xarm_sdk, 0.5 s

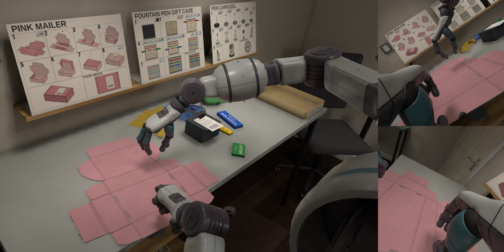R 774 -84 99, 6 3 -100, 40 92 5, 30, tips 21 33 153, 30 83 155, 6 84 155. L 550 68 52, 35 -6 -94, -92 15 -35, 29, tips 24 -24 134, 25 -92 135, 8 -54 93. Base. Camera 109 525 763, 55 -65 -52, -72 -69 10
right.set_servo_cartesian([773.8, -83.5, 99.3, 177.0, 2.2, 156.4])
right.set_gripper_position(215)
right.move_thumb(21.3, 33.0, 153.5)
right.move_index(30.1, 83.3, 154.8)
right.move_middle(6.0, 83.7, 154.9)
left.set_servo_cartesian([549.9, 68.4, 51.6, -159.5, -0.2, -99.6])
left.set_gripper_position(206)
left.move_thumb(24.0, -24.0, 133.5)
left.move_index(24.6, -92.1, 135.4)
left.move_middle(8.5, -54.4, 93.3)
base.move(0.0, 0.0, 0.0)

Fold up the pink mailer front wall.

right.set_servo_cartesian([720.0, -24.8, 56.5, 181.0, 0.1, 170.3])
right.set_gripper_position(216)
right.move_thumb(21.2, 32.9, 153.8)
right.move_index(30.1, 83.1, 154.8)
right.move_middle(5.8, 83.8, 154.1)
left.set_servo_cartesian([549.9, 68.6, 51.4, -159.5, -0.3, -99.6])
left.move_thumb(24.4, -23.9, 133.5)
left.move_index(24.6, -92.1, 135.5)
left.move_middle(8.5, -54.5, 93.8)
base.move(-0.1, -0.1, 0.0)
